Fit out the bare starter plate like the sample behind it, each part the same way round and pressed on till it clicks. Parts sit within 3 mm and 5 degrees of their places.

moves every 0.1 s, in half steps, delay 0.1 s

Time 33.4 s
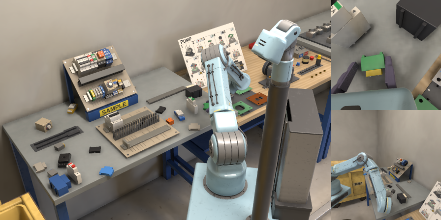C534 R548772669426567508511500599066e548683617

R499500497500500500490
R499500497500500500460
R500500500500500500460
R500500500500500500460
R500500500500500500490
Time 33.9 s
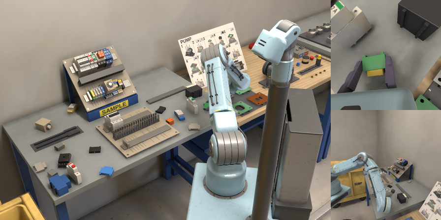C534 R548772669426567508511500599051e548682617

R500500500500500500490
R500496500500500500490
R498472499497500501500
R495444496496502500500
R491416490494504500500
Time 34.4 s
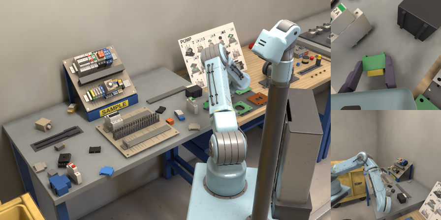C534 R547770669426567508511501599050e548681616

R485404484489506500500
R475412476483512500500
R465430468475516499500
R459456461470518499500e452464469
R460482459470520499500
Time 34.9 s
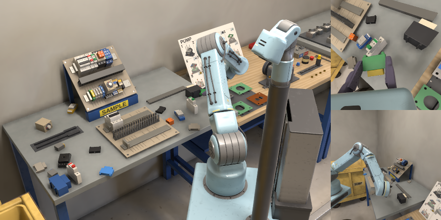C534 R541746662427569505522517596050e538663604

R455498460468520499500
R456506458468520499500
R458510458469520497500
R458510458469522497500
R457510460469522497500
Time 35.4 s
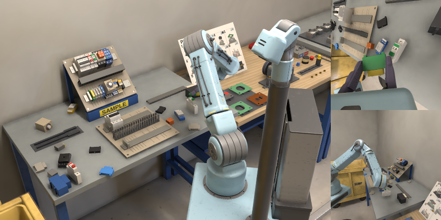C534 R531746652429571499538540583050e528660599

R458510458469520497500
R458508458470520495500
R458508458470520495500
R457510460470522495500
R457510460470522495500
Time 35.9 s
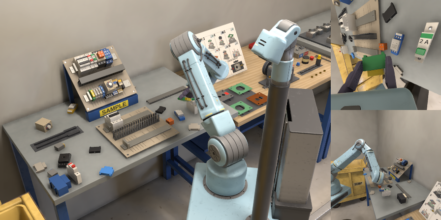C534 R519748640432573492555558559050e516659594

R456510458471522493500
R458510458471522493500
R458508458471522493500
R458508458471522493500
R458508458471522493500
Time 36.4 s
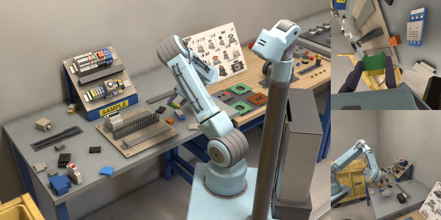C534 R508751629434574486569567528050e503660586

R457510460473522492500
R458510458471522491500e449514466
R458508458471522491500
R457508460473522492500
R458508458472522489500
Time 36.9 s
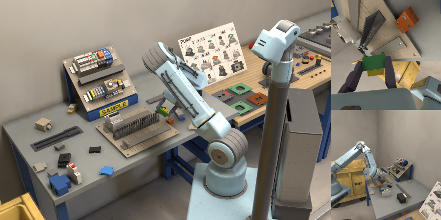C534 R496753618437575480577563494050e490663577

R458508458472522489500
R458508458472522489500
R458508458474522490500
R457508460474522490500
R458508458473522488500
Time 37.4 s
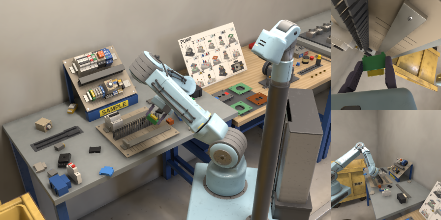C534 R485756606440575474578549462050e479667566

R458506458473522488500
R458506458473522488500
R458506458473522488500
R457506460475522486500
R457506460475522486500
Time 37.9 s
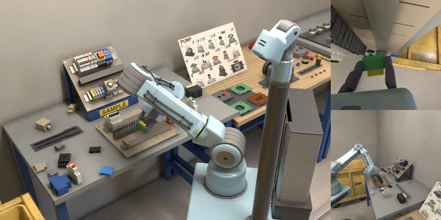C534 R473758594443575467572526436050e469672553

R458506458473522486500
R459508461475522486500
R469518469485516490500
R476528478489510494500
R487520489
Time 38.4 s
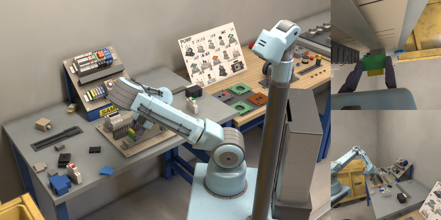C534 R463760584446575462560503420050e462678540

R496506499
hold
hold
R493504497
R486506492499500497500
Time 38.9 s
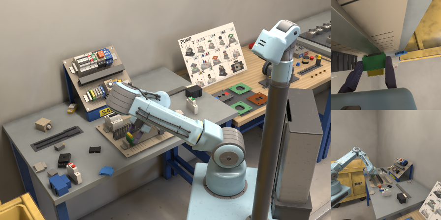C534 R460763583445574461558500419050e460681539

R488510493
R494512498
R498514499
R497518497
R495528496
